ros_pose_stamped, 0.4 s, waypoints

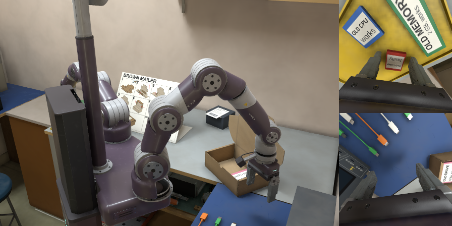R 405 -305 142, 1 0 -100, -3 100 0, 92. L -10 754 27, 4 15 -99, -96 26 0, 65. Camera -271 -989 874, 40 81 -44, 90 -44 -1
right_pose: {position: {x: 0.4052, y: -0.3055, z: 0.1415}, orientation: {x: -0.014, y: 1.000, z: 0.000, w: 0.005}}
right_gripper: {position: 0.0919}
left_pose: {position: {x: -0.0104, y: 0.7544, z: 0.0269}, orientation: {x: -0.605, y: 0.792, z: 0.048, w: 0.064}}
left_gripper: {position: 0.0649}

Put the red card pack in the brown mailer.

right_pose: {position: {x: 0.4052, y: -0.3065, z: 0.1411}, orientation: {x: -0.014, y: 1.000, z: 0.000, w: 0.005}}
left_pose: {position: {x: -0.0101, y: 0.7531, z: 0.0204}, orientation: {x: -0.605, y: 0.792, z: 0.050, w: 0.065}}
